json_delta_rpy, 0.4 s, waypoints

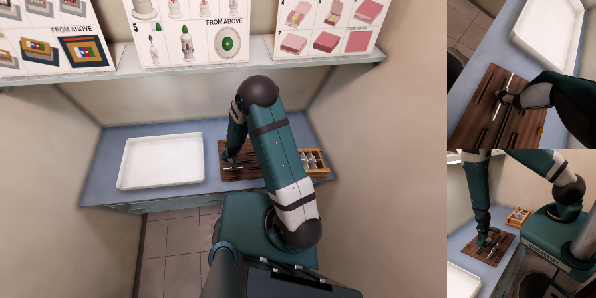R 388 196 115, 12 -51 -85, 12 86 -50, 0, tips 64 32 115, 20 44 118, 5 36 71. Base. Camera 4 186 964, 47 9 -88, 18 -98 0

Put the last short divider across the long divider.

{"arm": {"position": {"x": -1.5, "y": 3.0, "z": -5.6}, "rotation": {"roll": 0.3, "pitch": -0.3, "yaw": 0.1}, "thumb": {"thumb_x": 0.5, "thumb_y": -1.0, "thumb_z": 0.0}, "index": {"index_x": -0.3, "index_y": -0.3, "index_z": 0.0}, "middle": {"middle_x": 0.0, "middle_y": 0.0, "middle_z": 0.1}}}
